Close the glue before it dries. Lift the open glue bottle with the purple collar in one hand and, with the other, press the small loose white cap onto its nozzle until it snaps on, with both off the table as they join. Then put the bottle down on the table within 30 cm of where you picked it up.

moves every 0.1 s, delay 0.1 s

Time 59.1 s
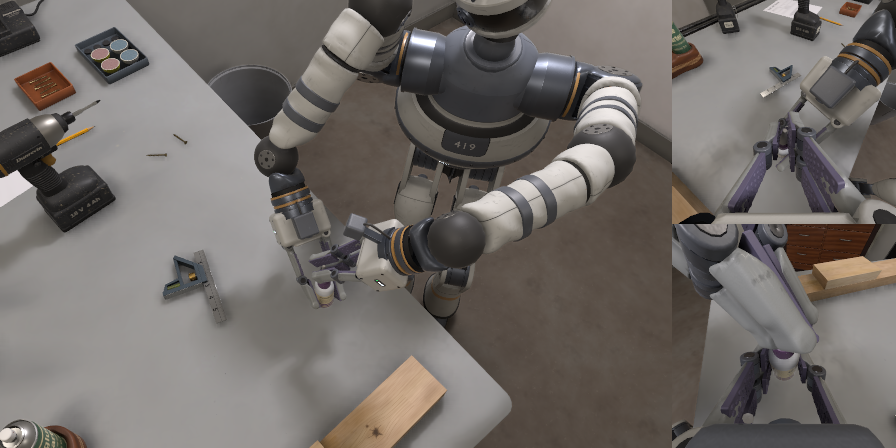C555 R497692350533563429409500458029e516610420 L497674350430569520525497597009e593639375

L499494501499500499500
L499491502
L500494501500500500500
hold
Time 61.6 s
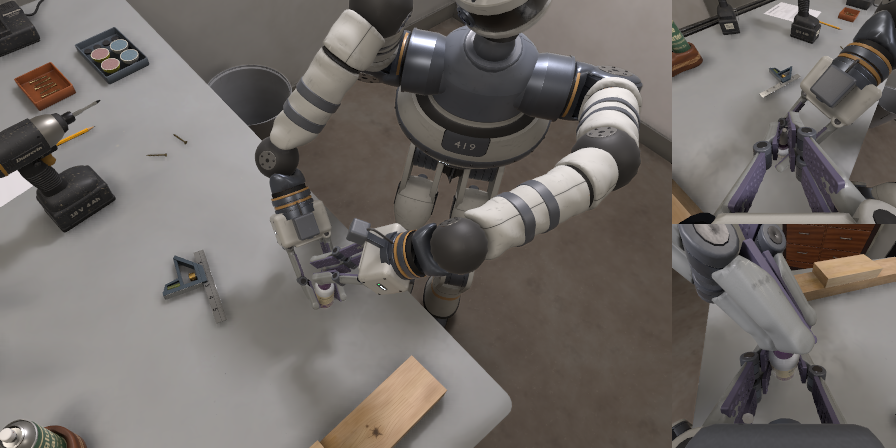C555 R497693350532563430409500459030e516610420 L497675349429567521525496597009e595640374

L499508501
L499499501499501498500
L499492501
L499489502
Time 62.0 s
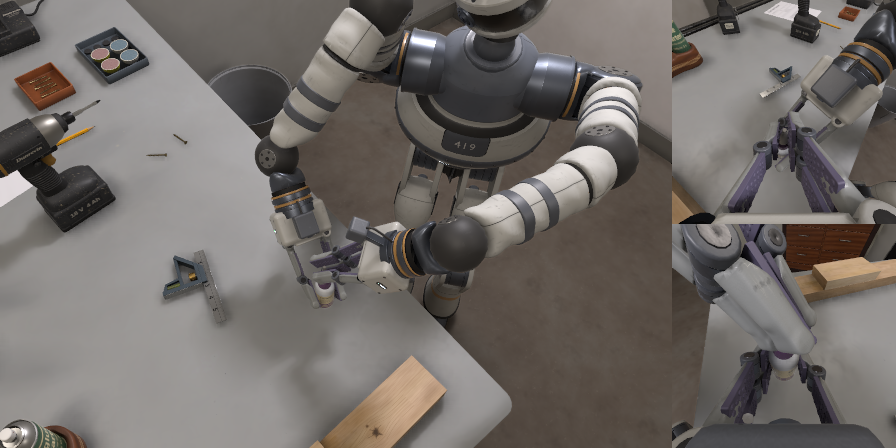C555 R497691350532562429409500459029e517609421 L497673350429567521525496597009e593639376

L499492501499500500500
hold
hold
L501498500
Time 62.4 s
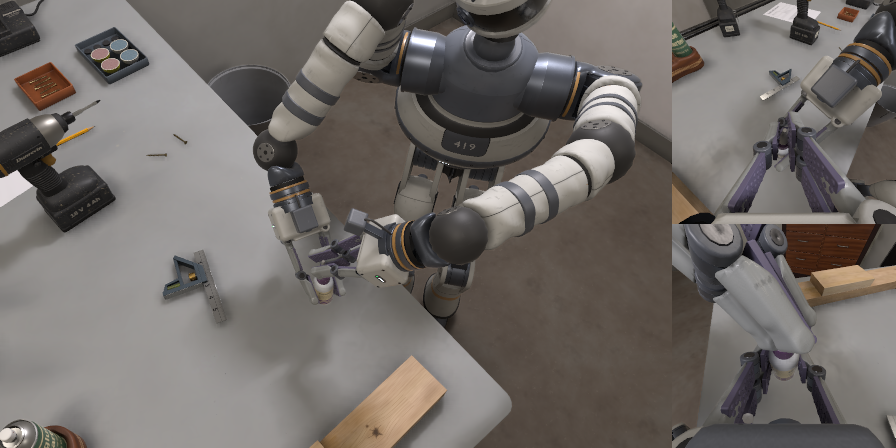C555 R496689350533561428409499458029e517608422 L497671350430568521525496597009e593638376

hold
hold
L500498500500500500536
hold
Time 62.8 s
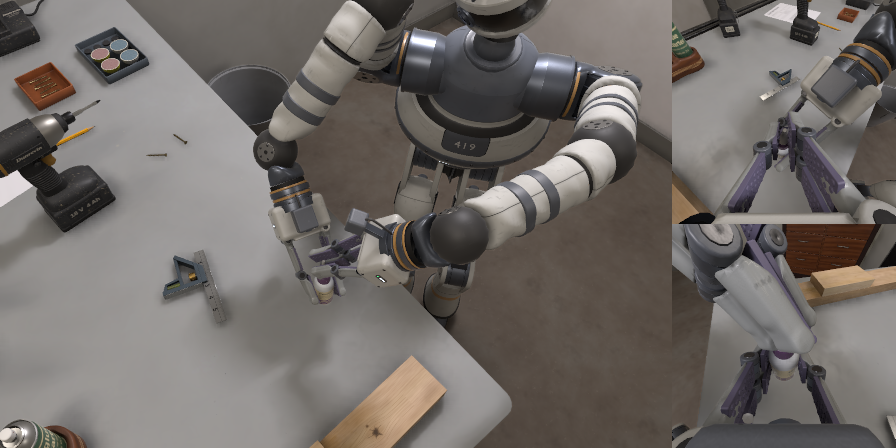C555 R496689350533561428409499458029e517608422 L497671350429568521525497597009e593638376

hold
hold
hold
hold
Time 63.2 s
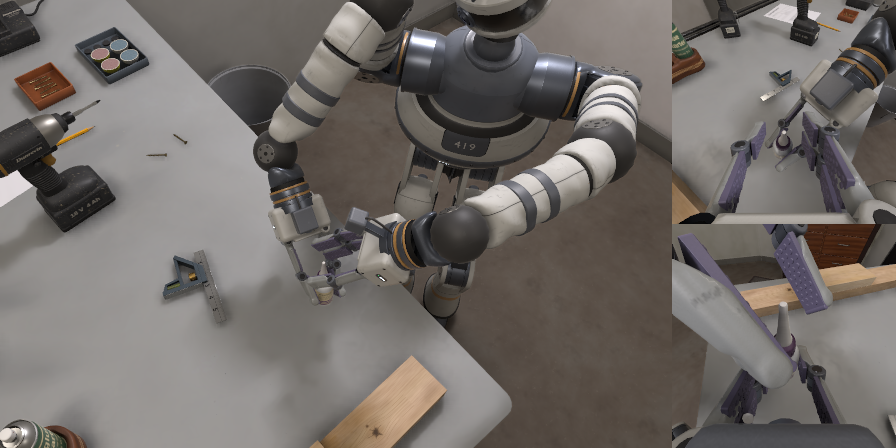C555 R496690350533561428409500458029e517609422 L497670350429568520525497597045e593638376

R500503500 L503499499
R500506500 L507496498
R500512500500500499500 L515491496e513496494
R499519500499500499500 L524485493
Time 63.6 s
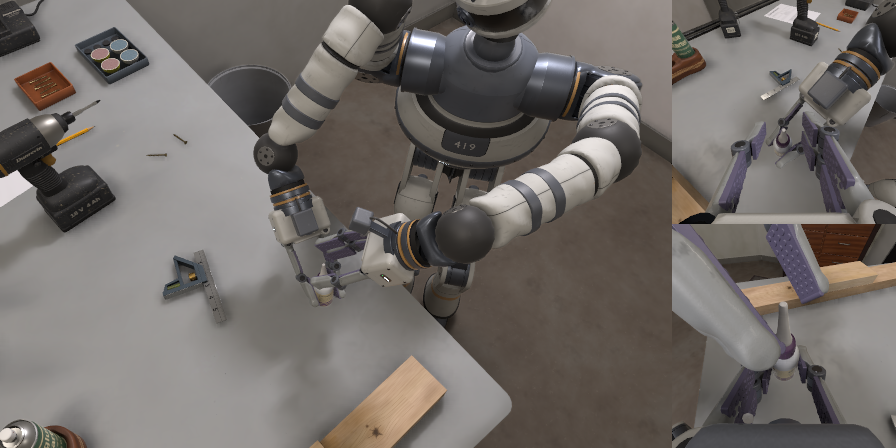C555 R496692350533562428409500458029e516610420 L500669349429568520525497597045e596636375

R499522499499500498500 L531479490
R500521499 L534476490
R500518500 L533478491
R499515501 L529482492
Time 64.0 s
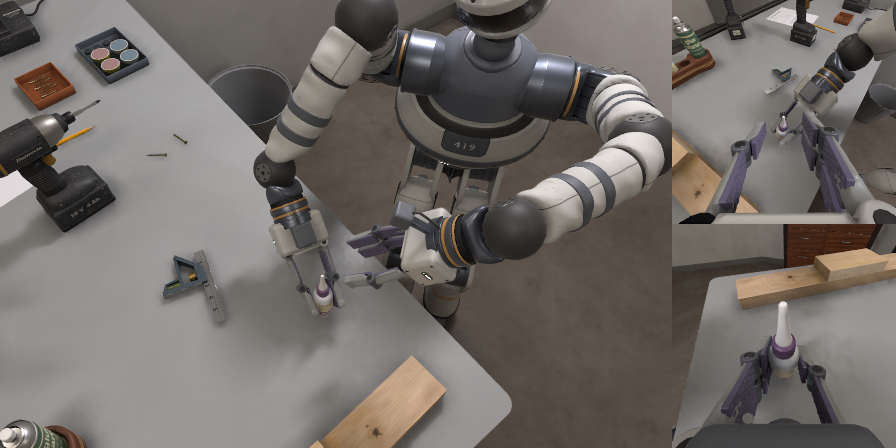C555 R496701350534560428409501458029e511614416 L513660345429568520525497597045e607631374

R499511501 L521486494
R500507500 L513491496
R500503500500500500531 L507495498
hold
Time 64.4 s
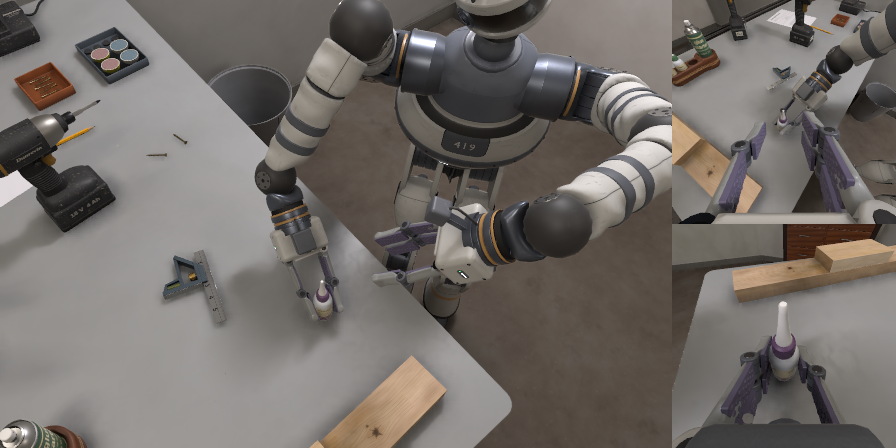C555 R496704350534560428409501458029e510616414 L520655343429568520525497597045e611629374

hold
hold
hold
hold
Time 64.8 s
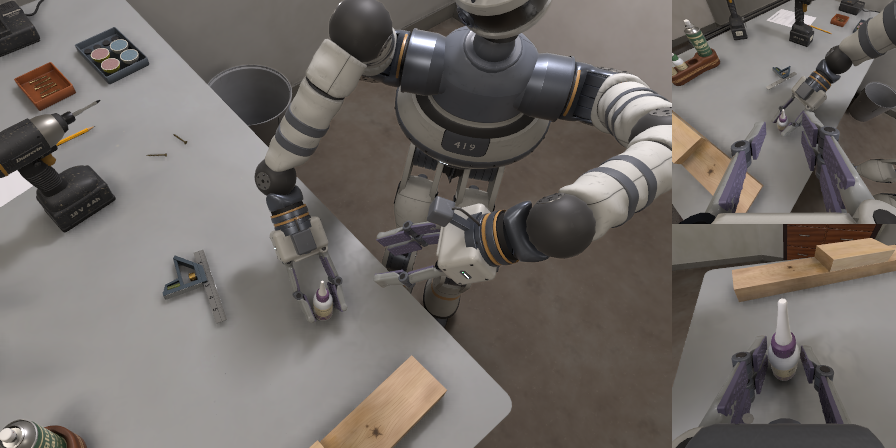C555 R496705350534560428409501458061e510616414 L520655343429568521525497597045e611630374

hold
hold
R499498502
R497493507
R493485515
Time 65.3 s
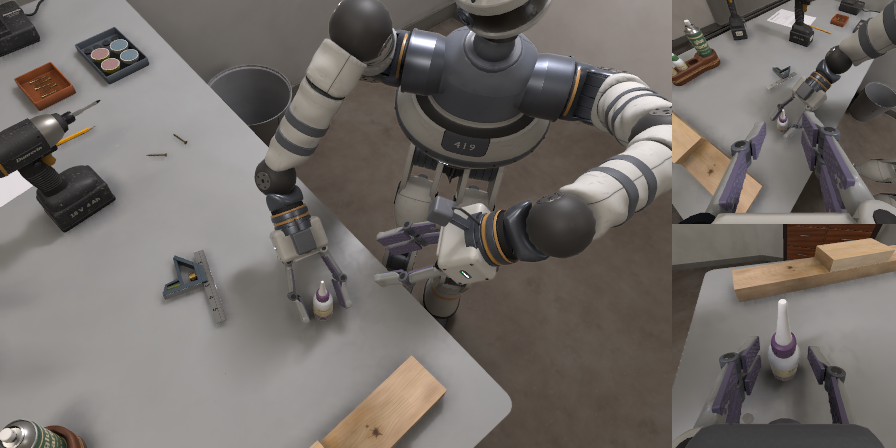C555 R496704350534560428409501458061e510615415 L520655343429568521525497597045e611630374

R488476525
R486470531e502479525
R485468532500500500500e509482522
R487472527e513488515
